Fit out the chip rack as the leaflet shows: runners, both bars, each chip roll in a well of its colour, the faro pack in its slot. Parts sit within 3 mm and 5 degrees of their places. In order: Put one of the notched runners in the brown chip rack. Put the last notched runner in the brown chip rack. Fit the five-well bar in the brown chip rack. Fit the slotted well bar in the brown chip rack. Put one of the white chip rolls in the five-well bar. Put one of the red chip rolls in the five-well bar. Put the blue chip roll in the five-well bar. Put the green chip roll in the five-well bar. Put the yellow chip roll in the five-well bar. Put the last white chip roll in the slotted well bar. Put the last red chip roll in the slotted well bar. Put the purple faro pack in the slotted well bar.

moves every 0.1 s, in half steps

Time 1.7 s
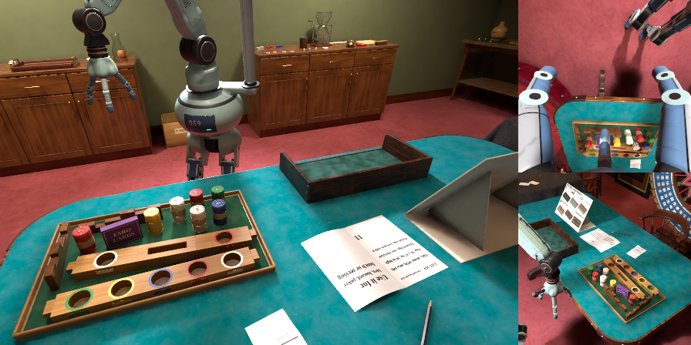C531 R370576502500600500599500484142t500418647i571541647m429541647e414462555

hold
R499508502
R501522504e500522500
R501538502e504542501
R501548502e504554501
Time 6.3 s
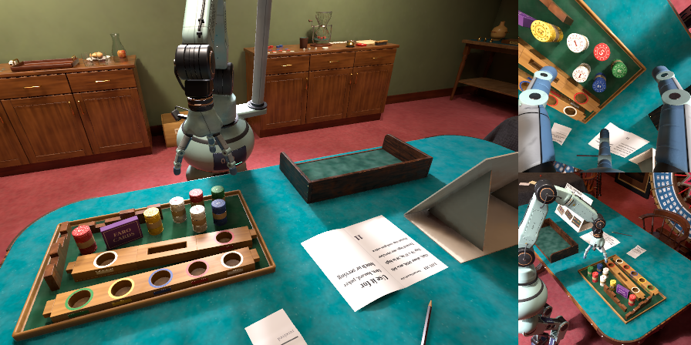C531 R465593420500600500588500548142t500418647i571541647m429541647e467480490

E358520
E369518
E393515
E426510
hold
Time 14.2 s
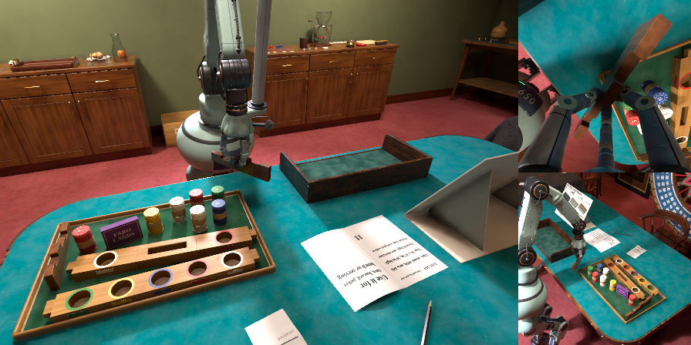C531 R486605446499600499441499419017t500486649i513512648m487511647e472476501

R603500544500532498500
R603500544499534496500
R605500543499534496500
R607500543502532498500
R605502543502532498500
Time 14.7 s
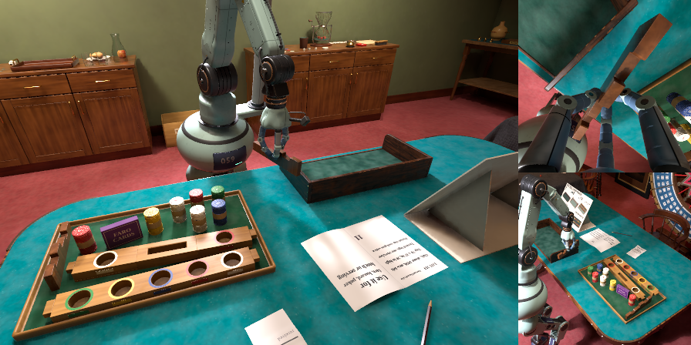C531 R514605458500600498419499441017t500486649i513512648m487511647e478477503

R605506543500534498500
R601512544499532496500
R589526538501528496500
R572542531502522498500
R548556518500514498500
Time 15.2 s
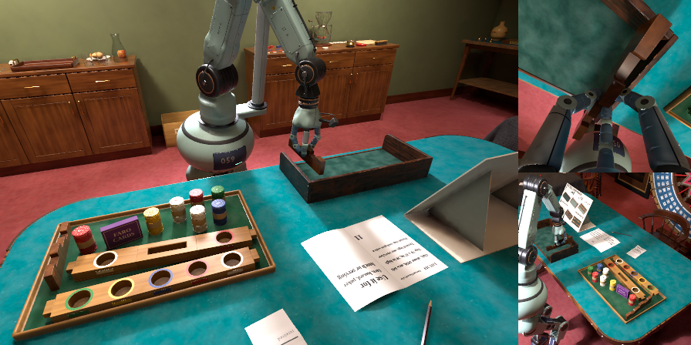C531 R538611469500600498406499465016t500486649i513511648m487511647e491481499

R526564508500508498500
R509562503
R500552502
R498532500
hold
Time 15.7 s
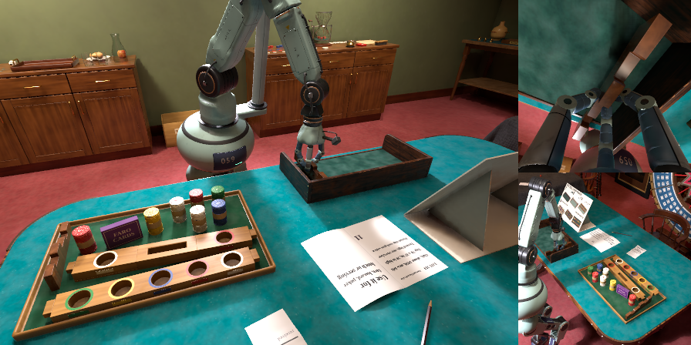C531 R541625471500600498405500468016t500486649i513511648m487511647e501489493

R500500500
hold
hold
R501502496499500496500
R501506494499498494500
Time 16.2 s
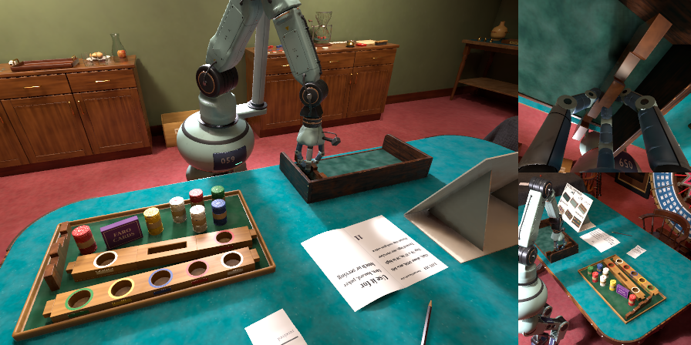C531 R541625470502600498405501468016t500486649i513511648m487511647e501489493

R501508492499498494500
R501506492499500494500
R503506491499500494500
R501508492
R501508492
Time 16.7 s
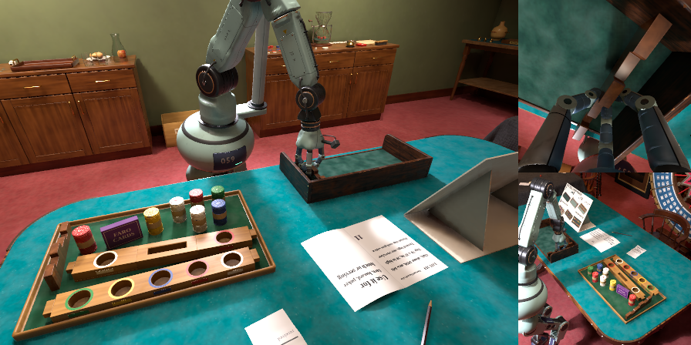C531 R542628468506600497406505467016t500486649i513511648m487511647e501490491

R501510496
R502510500
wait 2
R500500500t500507497i501497499m500496499
Rt500503499i500498500m500498500
R500498500t500501500i500499500m500499500
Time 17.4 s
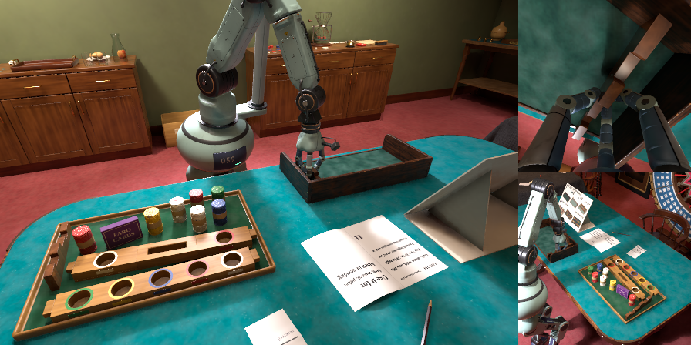C531 R542629468506600497406505467019t500484650i513513648m486512647e502491490

R500496500t500498500i502500500m498501500
R500492500t500497499i504501499m496501499
R502474500t500488497i510504499m489504499
R506456501t500477496i522509498m480509499
R517452505500500502500t500474498i528513499m472513500
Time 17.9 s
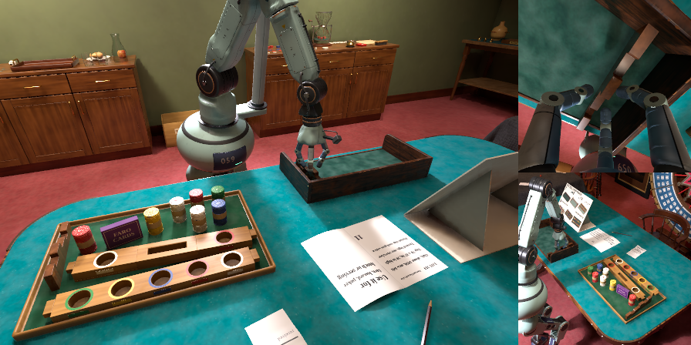C531 R543623468507600497406505467039t500472648i522516647m477515647e499488493

R530460511501500504500t500469499i532516499m468517500
R538476512501500506500t500465500i533517500m466518500
R541492513503502506500t500462499i527515500m470517499
R543504515503502506500t500477500i518510500
R543516513503500504500i511506499
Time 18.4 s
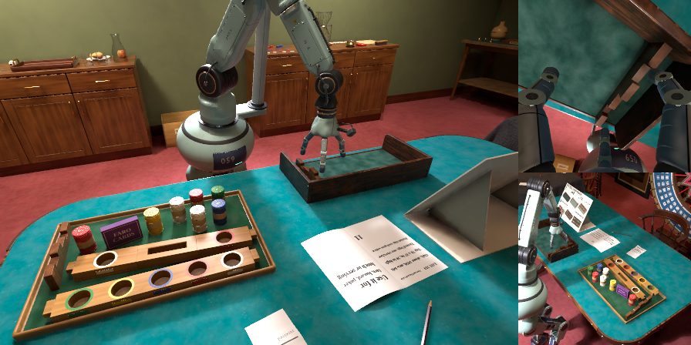C531 R554618472501600499405501468142t500420647i567539647m430541647e502488496

R534534511503500504500t500496500m497501500
R519550507t500497499
R505556503t500498499
R493554497t500501500
R481536493
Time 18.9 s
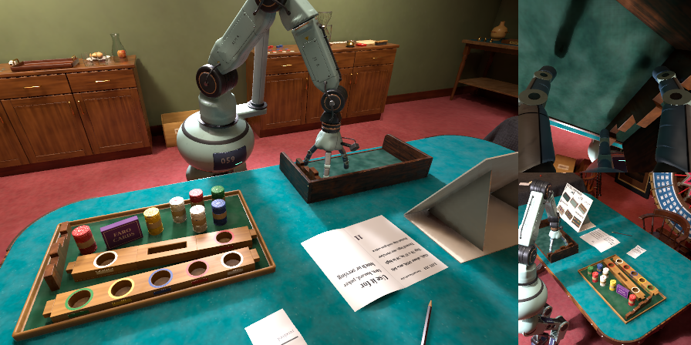C531 R556632472500600500405500468142t500418647i571541646m429541647e512496492

R468518491
R460506488
R459502487
R461500486
R465500488
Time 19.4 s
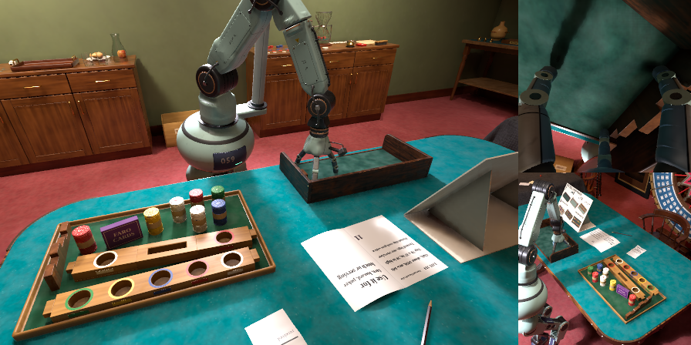C531 R546633469500600500405500468142t500418647i571541646m429541647e508495489

R474500492
R481500495
hold
Rm500503499
Ri500503500m500504499
Ri500504500m500505499
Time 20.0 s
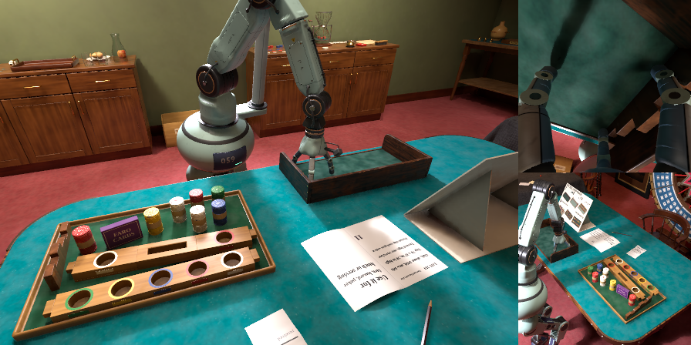C531 R543633468500600500405500468142t500418647i571538647m429538647e506494489

R498496498t500505500i494500500m505501499
R498472498t500512499i489497499m511497499
R496446499
R494430499500496500500t500510500i492496499m509495500
R487428494500492502500t500507500i491494500m510494500
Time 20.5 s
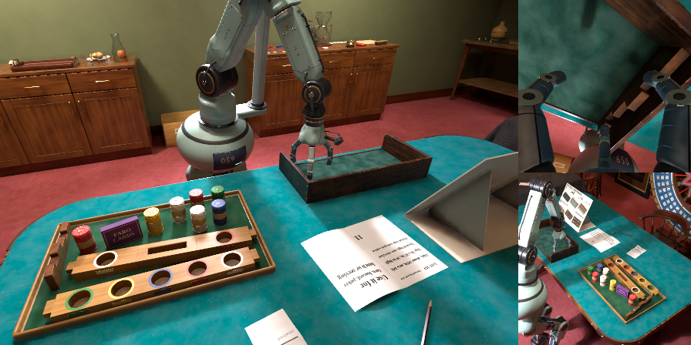C531 R542621468500600499406500466120t500432647i559534647m441534647e500489493

R469434483500482502500t500506500i490494500m510494500
R448446470500472500500t500505500i490494500m510494500
R422462458502458500500t500506500i490494500m510494500
R402476447502446502500t500507500i490494500m510494500
R391488441500440502500t500508500i490494500m510494500
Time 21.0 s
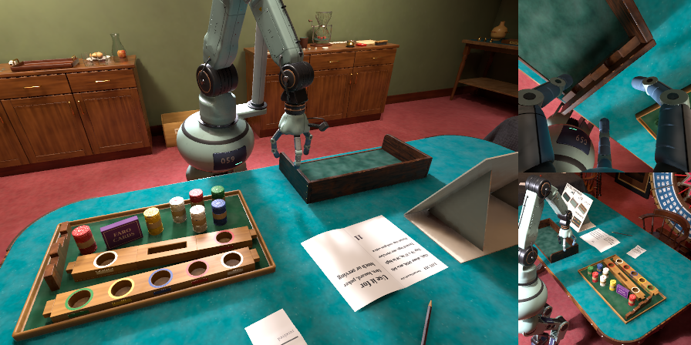C531 R522610457501600500424501435090t500442647i544525647m456525647e485481497

R386496438498436502500t500509500i490494500m510494500
R384500438498434502500t500509500i491495500m505498500
R384500438500436502500t500509500i495498500m505498500
R384500438500436502500t500511500i497498500m504498500
R382500437498436502500t500502500i496498499m504497499
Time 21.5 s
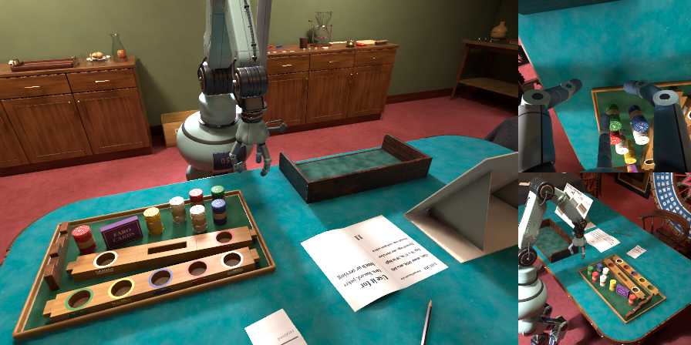C531 R494609442501600500469501405069t500454647i535520647m464521647e476480494

R384500436498436502500t500510498i485491496m515491496
R384500438500434502500t500502500i498499500m502499500
R382500439500434502500t500512498i489494497m512493497
R382500437498436502500t500501501i507504502m493504502
R382500437498436502500
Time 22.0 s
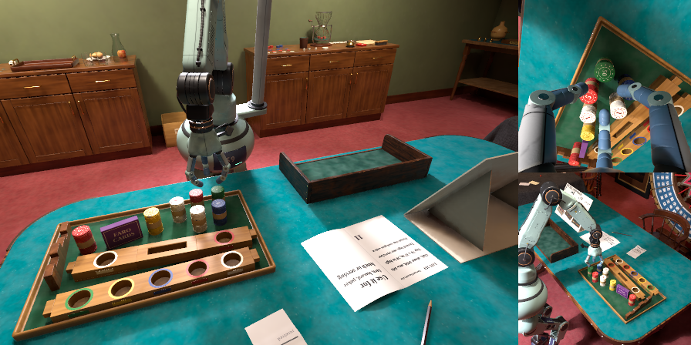C531 R460609423501600500535500406050t500464646i527516645m473516645e467483484

R384502438498436502500
R384502436498436502500
R384500436498436502500
R384500436500436502500
R384502438500436502500
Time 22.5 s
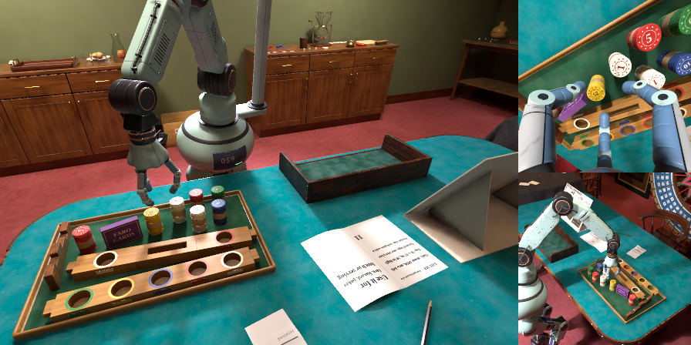C531 R429608406501600501582499443061t500462647i533519647m466519647e454492471

R384502438498436502500
R384502436498436502500
R384502436498436502500
R384502438498436502500
R387502440498438500500
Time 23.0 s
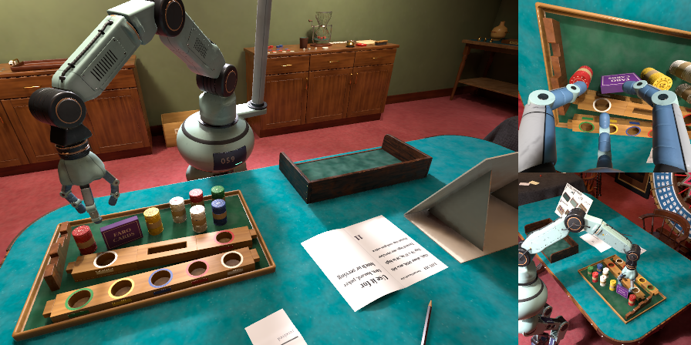C531 R397608389501600500600499499061t500462647i533519647m466519647e436508459

R391502443498440500500
R407504451498448502500
R428506459498460502500
R455508473498474502500
R473510486498486500500
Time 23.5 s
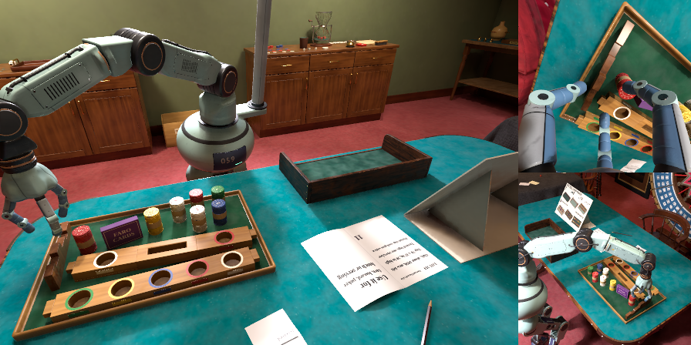C531 R378609379500600500593500537061t500462647i533519647m466519647e422529452

R489506494500494500500
hold
hold
hold
R500528500
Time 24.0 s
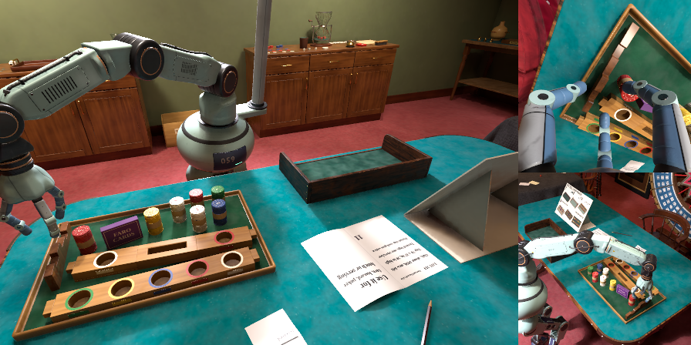C531 R377610378500600500593500538061t500462647i533519647m466519647e420532451

R500558502498500500500
R500574502
R500572500
R500560500
R500540500
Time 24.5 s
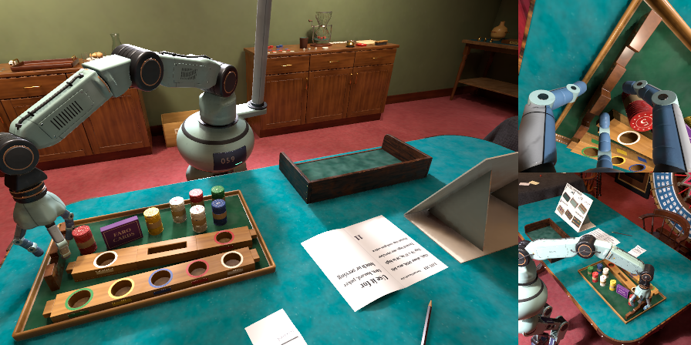C531 R377627378500600500593500538061t500462647i533519647m466519647e419539450

R500520500
R500506500
hold
hold
Rt500511500i492495500m509495500
Rt500508503i494496502m506497502
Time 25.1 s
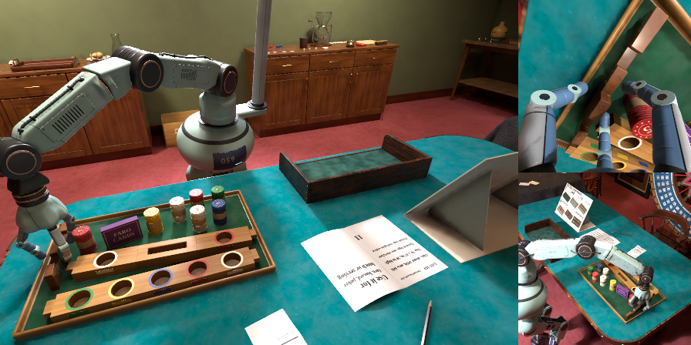C531 R377629378500600499593500538053t500466647i530517647m470517647e419540449

Rt500508503i494496502m506497502
Rt500508503i493496501m507496501
Rt500512501i491495500m509495500
Rt500514499i490495499m510494499
Rt500516496i490495498m510494498
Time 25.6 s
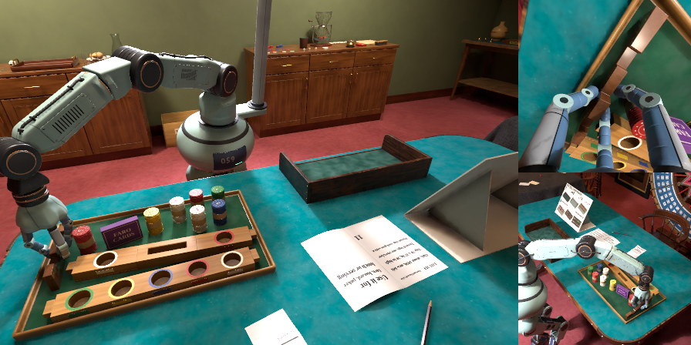C531 R377629378500600499593500538026t500482650i519512648m480512648e419540449

Ri493496498
Rt500518494i490493497m510493497
Rt500519492i491490496m510491496
Rt500521491i491488496m509489496
Rt500523487i492483493m508485494
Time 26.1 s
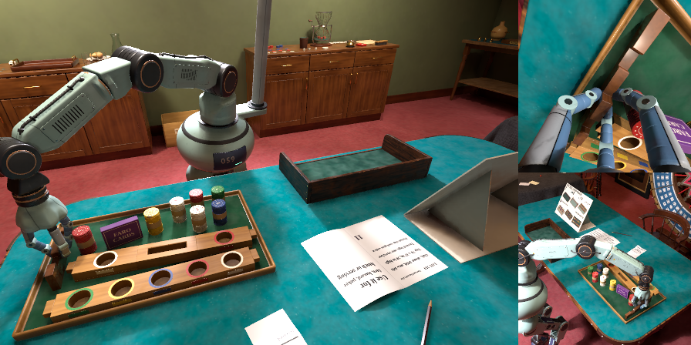C531 R377629378500600499593500538018t500486649i514513648m486513648e419540449

R500496500t500525485i492482492m508482492
R500472500
R502446500
R506426501
R511422506
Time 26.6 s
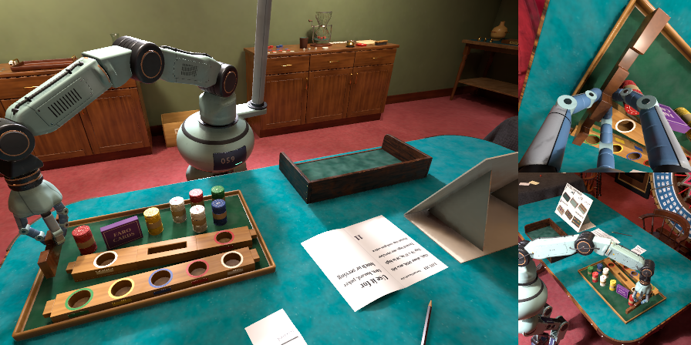C531 R378617378500600499592500538017t500486649i514512647m486512647e420534451

R529428515
R551440524
R579458536
R601472546
R614486552
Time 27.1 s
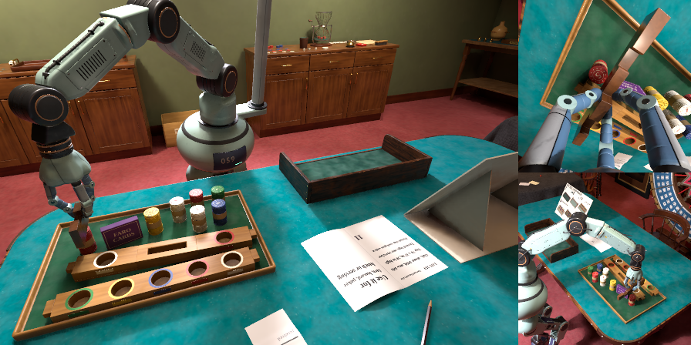C531 R397605388500600499593501538017t500486649i514512647m487512647e433511458

R616494554
R616498554502502500500
R616500554
R618500553
R616500554
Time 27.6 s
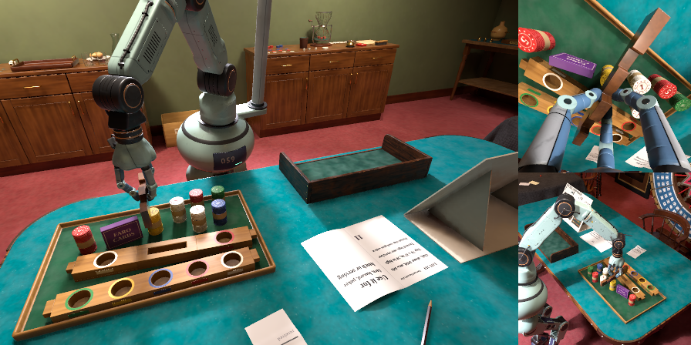C531 R429605403499600499593501537017t500486649i513512647m487512647e451494469

R616500554
R616500554
R618498553
R618498551502502498500
R616500554
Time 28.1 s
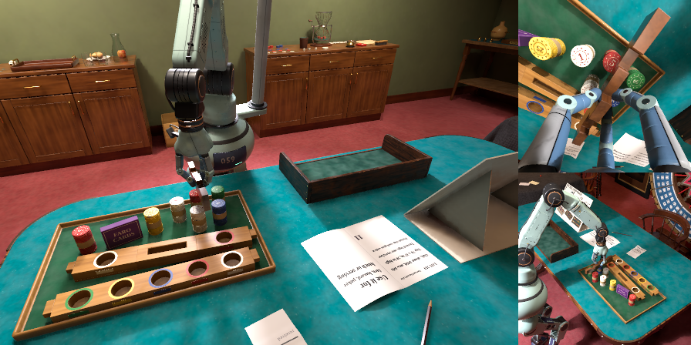C531 R461605418499600499593501536017t500486649i513512647m487512647e465485481

R616500554
R618500553
R618500551
R618500551
R620500553500502498500
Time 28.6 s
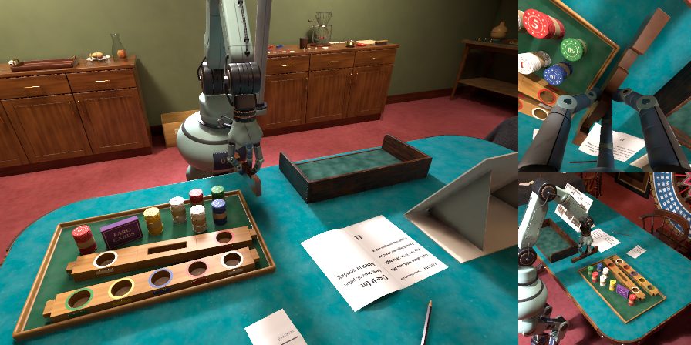C531 R493605433499600499593501536017t500486649i513512647m487512647e475481491

R618500553
R618500551
R618500551
R618500551
R618500551
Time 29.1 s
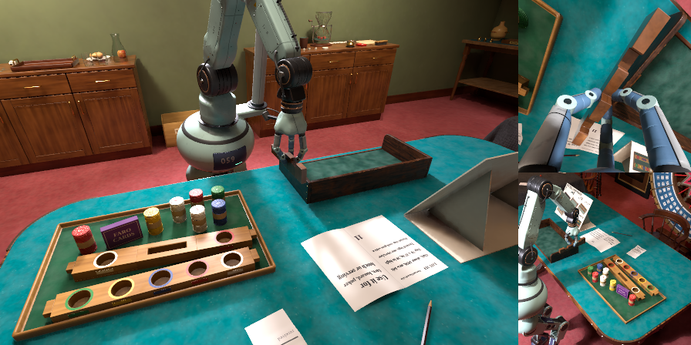C531 R524605448499600499594501535017t500486649i513512647m487512647e484481495

R620500553502502500500
R620502553
R622502553
R622500551
R620500551500502498500
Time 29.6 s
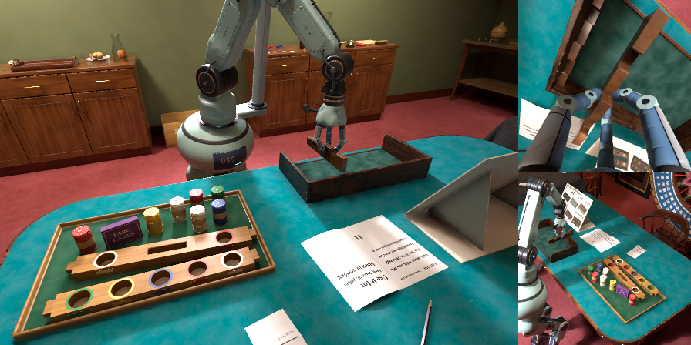C531 R556605463499600499594501534016t500486649i513512647m487512647e498486496

R620502553
R620502553
R620502553
R620502553
R618502551
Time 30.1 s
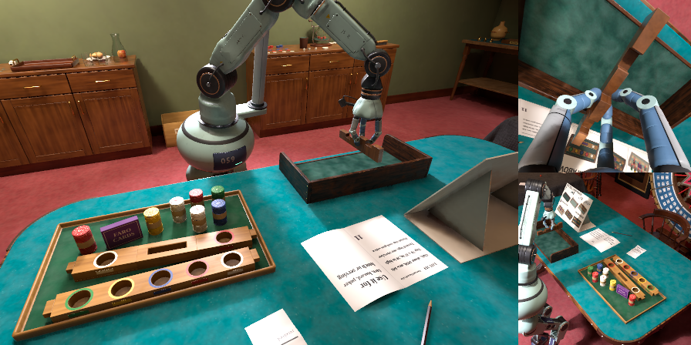C531 R588605478499600499594501533016t500486649i513512647m487512647e516496499

R618502553500502498500
R618508553
R612518550
R592532541
R568544531
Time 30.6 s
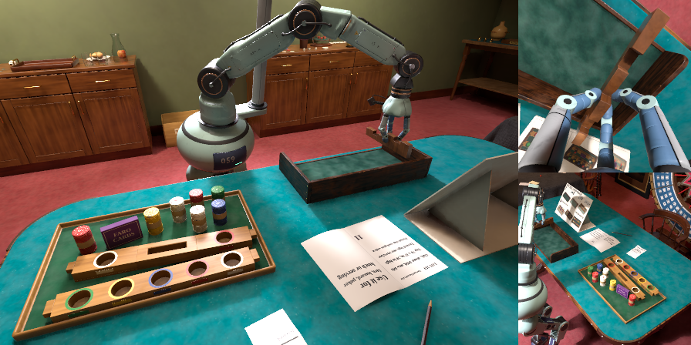C531 R616610491499600499595502533016t500486649i513512647m487512647e536515506

R539556516
R519564507
R506562501
R500554500
R500530498
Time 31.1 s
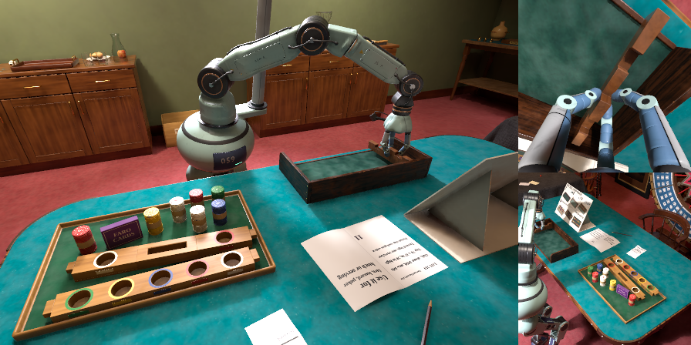C531 R620625493499600499595501533016t500486649i513512647m487512647e543527506

R500508498
R500500500
hold
hold
R506502499499502504500
R510504498498504511500
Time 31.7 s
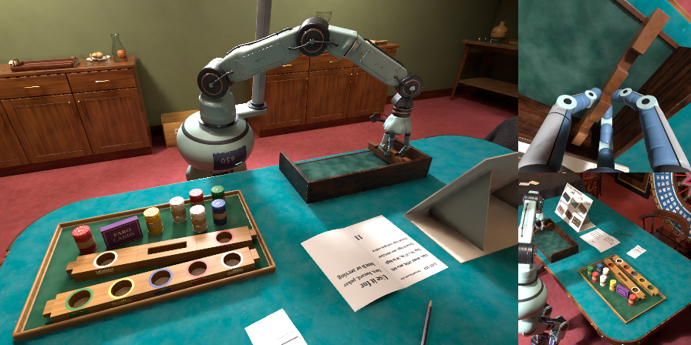C531 R621626493498600499595502532016t500486649i513512647m488512647e543529506

R508508497498502511500
R503510495
R501508494
R501510496
R502510498
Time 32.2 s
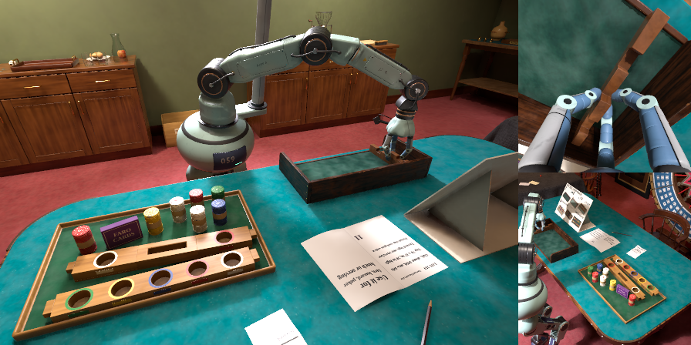C531 R622628492494600498595507531016t500486649i513512647m488512647e546535507

R500506500
hold
hold
R500500500t500505498i501497500m499497500
R500498500t500502499i500499500m500499500
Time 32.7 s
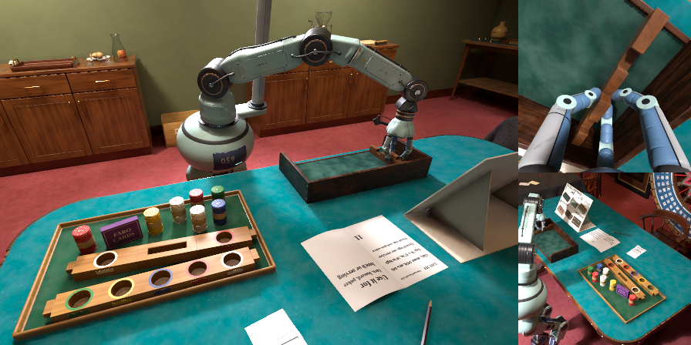C531 R622629492494600498595507531017t500485649i513512647m487512647e546535507

Rt500499500i501500500m499500500
R500494500t500498500i503501500m497501500
R498474500t500496500i505502500m495502500
R494454499t500482497i516506499m484506499
R481452497502500498500t500477496i525511499m474511499
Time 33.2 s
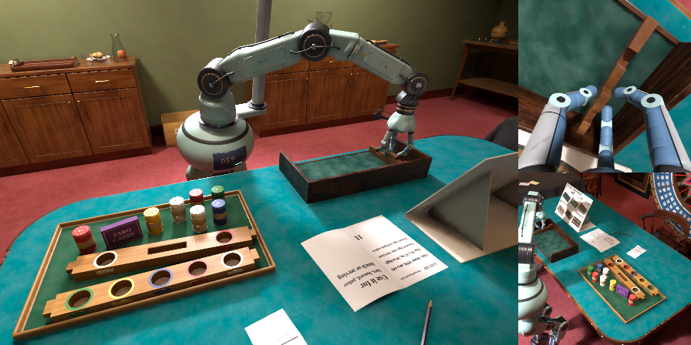C531 R621622492494600498595506531037t500474648i522516647m479516647e545532507

R469458495t500467497i531515499m468514499
R458474493501500496500t500465499i534517500m466517500
R454490491501500496500t500462500i534519500m466518500
R450504492501500496500t500473500i522512500m478512500
R452516494501500496500t500483500i514508499m486508499
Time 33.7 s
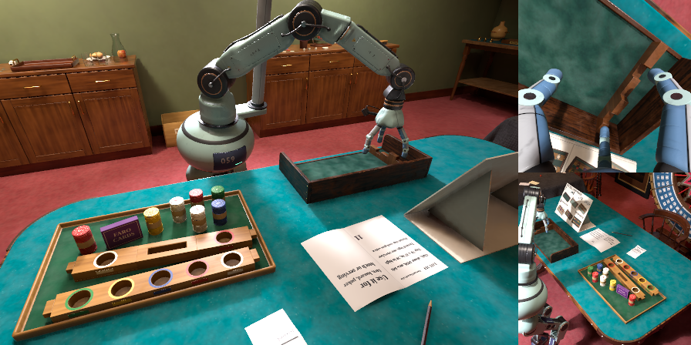C531 R609619490499600499595501531138t500423647i567539647m433539647e536516504

R465532496502500498500t500493500
R481548497502500498500t500496500
R496558501i501500500
R507556503
R519536507
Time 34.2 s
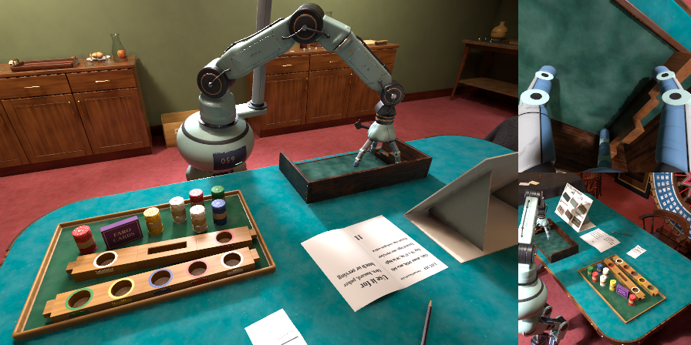C531 R607632490500600500595500531142t500417647i571541647m429541646e537518502

R530518509t500501500
R538506512
R541502513
R539500514
R534500511
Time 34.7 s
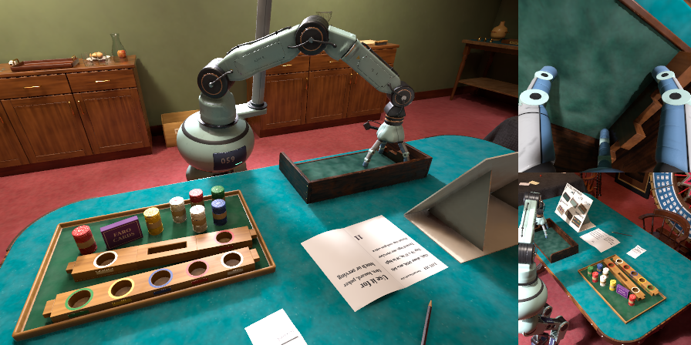C531 R617633493500600500595500531142t500418647i571541647m429541646e542527505

R526500508
R517500505
R509500503
Ri500502500
hold
R502500502i500504500m499503500
R502496502t500505500i495500500m505499500
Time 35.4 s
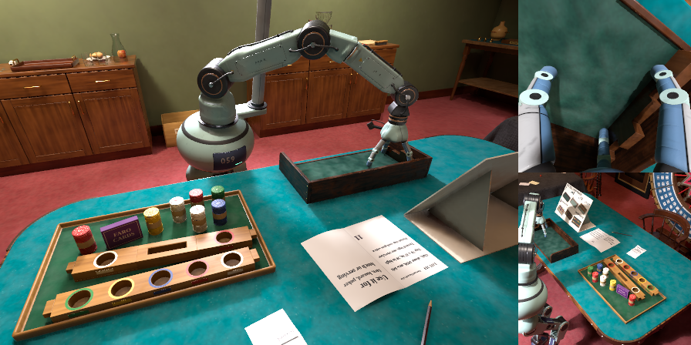C531 R619633494500600500595500531142t500419647i571538648m429539647e544530506

R502472502t500512500i490497499m510496500
R502446500
R495434495t500509500i492497499m508496499
R486434488500504500500t500506499i491495499m509496499
R465442473500510500500t500505500i490494500m509495500
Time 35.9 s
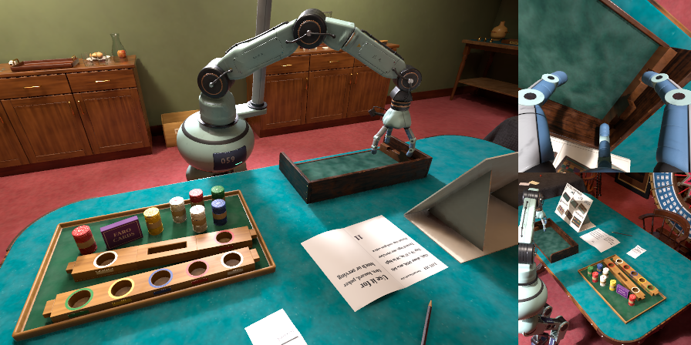C531 R618618492501600500596499529115t500434647i556533647m444532647e540522506

R442452455500514502500t500505500i491495500m509495500
R421466438500520502500t500507500i496497500m504498500
R406480424500524502500t500508500i497498500m503498500
R397490420500526502500t500499500i495497500m504498500
R397496418500526500500t500507500i483490499m516491499
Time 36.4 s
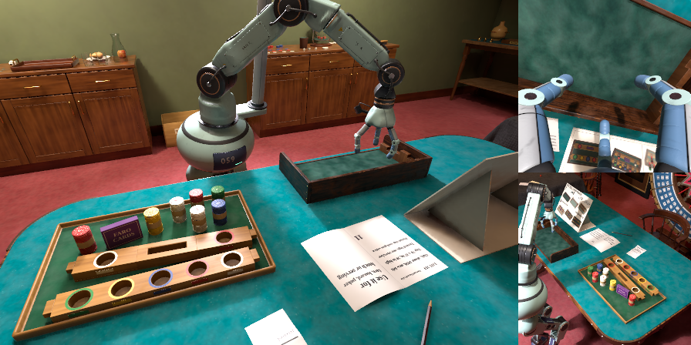C531 R594612473501600500600499509098t500440647i548527647m452528647e525506498

R397496420500526500500t500502500i499500500m501500500
R397496420500528502500t500509500i494497500m507496500
R397496420500528502500t500499500i509505500m492504500
R397498418500526502500
R397498420500526502500
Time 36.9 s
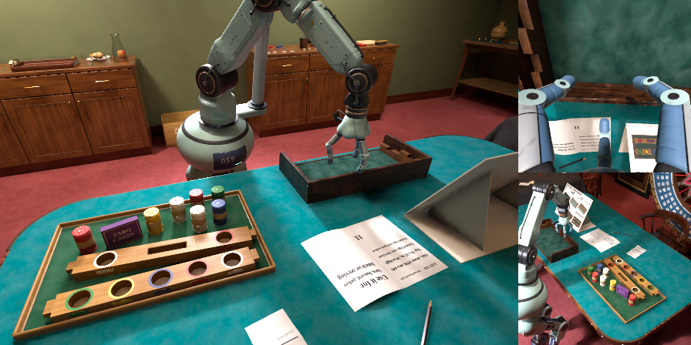C531 R569611453501600501599499486092t500444647i546527647m454526647e509496489

R395496420498526502500i503502500
R397496420498526502500
R397496418500526502500
R399498419500526502500
R397498420498528502500
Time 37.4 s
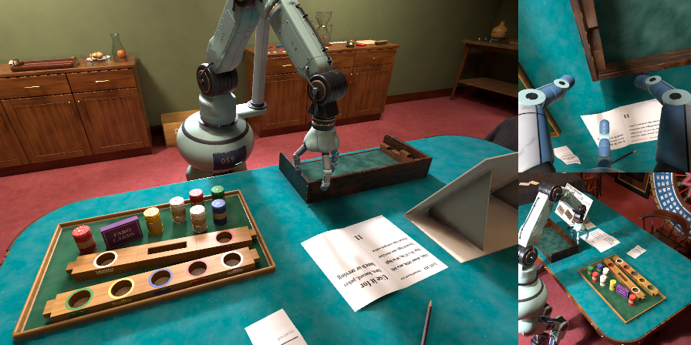C531 R538610429500600501591500459097t500443647i549528647m451528647e497493481

R397498420498528500500
R397496420498526500500
R397496420500526502500
R397498418500526502500
R397498418498526502500
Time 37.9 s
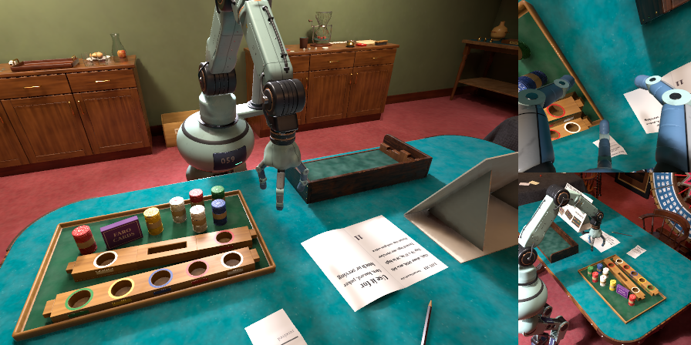C531 R510610406501600501578500438097t500443647i549528647m451528647e486495472

R397498418498528502500
R397498420498528500500
R397498420498526500500
R397498420498526502500
R397498420500526502500
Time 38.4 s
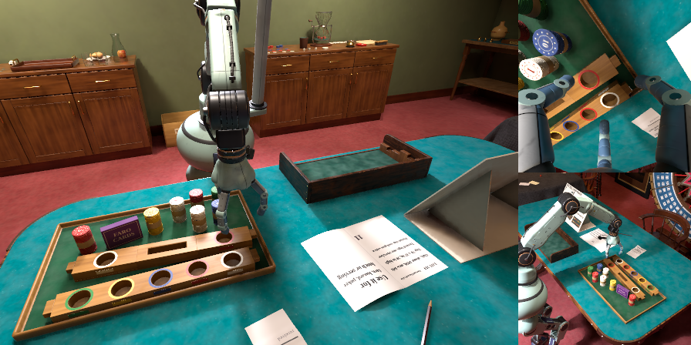C531 R485609386501600500562500422097t500443647i549528647m451528647e475503461

R397498420500526502500
R399498419498526500500
R397498420498528500500
R400500421498526500500
R411502430498522502500
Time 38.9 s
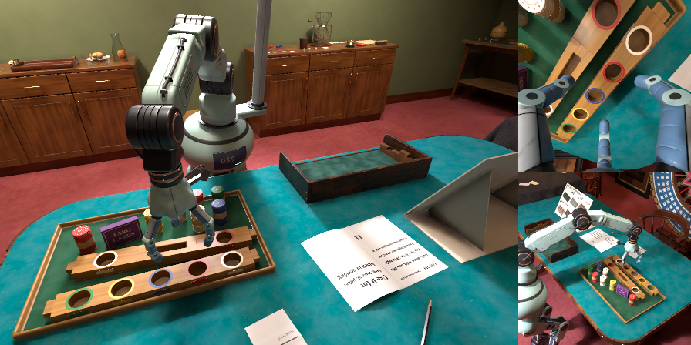C531 R455608362501600501539500408097t500443647i549528647m451528647e461522447

R427504441498520502500
R451508462498514500500
R474512480498506500500
R490508491
hold
